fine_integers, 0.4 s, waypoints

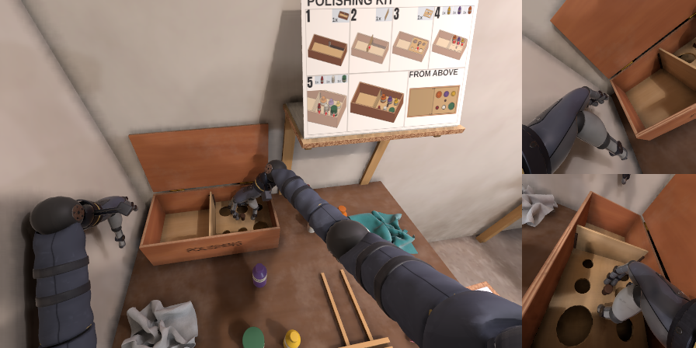R 593 -31 63, -20 5 -98, 29 96 -1, 43, tips 15 18 124, 24 73 125, 7 79 123, -10 40 65, -22 40 57. L 528 306 194, 0 0 -100, -100 0 0, 96, tips 15 12 123, 21 -106 124, 4 -106 125, -13 -107 122, -28 -104 102. Base. Head -10 44. Camera 130 -14 724, 71 -12 -70, -17 -99 0
59294,-3065,6307,-4339,-28987,-243,4340,1496,1787,12433,2382,7307,12543,673,7946,12321,-957,4034,6499,-2195,3973,5701,52753,30578,19402,-22205,22207,-5,9600,1503,1198,12309,2112,-10565,12424,396,-10618,12530,-1257,-10691,12154,-2814,-10438,10221,0,0,0,-1659,7697

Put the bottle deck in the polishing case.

59164,-3009,5804,-4321,-28908,-124,4124,1541,2063,12443,2387,7237,12529,661,8139,12834,-958,4038,6551,-2094,3961,5863,52856,30636,19319,-22215,22217,3,9600,1503,1196,12309,2112,-10564,12424,396,-10618,12530,-1257,-10691,12154,-2815,-10438,10222,7,-1,2,-1659,7697
